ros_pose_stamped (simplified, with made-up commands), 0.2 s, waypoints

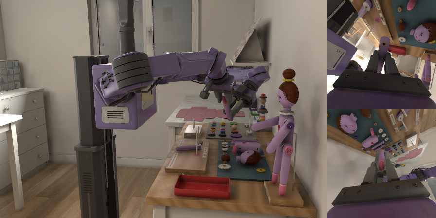R 447 -66 254, 18 68 -71, -92 37 12, 27. L 464 -4 194, -57 -52 -64, 80 -52 -30, 22. Base. Camera 451 -1228 438, -20 96 -19, 98 20 -2
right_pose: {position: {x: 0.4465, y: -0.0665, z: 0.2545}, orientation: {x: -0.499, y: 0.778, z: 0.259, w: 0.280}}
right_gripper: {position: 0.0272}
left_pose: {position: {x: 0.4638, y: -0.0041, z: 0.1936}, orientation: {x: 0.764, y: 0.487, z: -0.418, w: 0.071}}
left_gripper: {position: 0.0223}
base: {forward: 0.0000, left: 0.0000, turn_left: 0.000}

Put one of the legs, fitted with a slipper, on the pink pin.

right_pose: {position: {x: 0.4449, y: -0.0729, z: 0.2639}, orientation: {x: -0.499, y: 0.778, z: 0.260, w: 0.280}}
left_pose: {position: {x: 0.4637, y: -0.0043, z: 0.1938}, orientation: {x: 0.764, y: 0.487, z: -0.418, w: 0.071}}
left_gripper: {position: 0.0003}
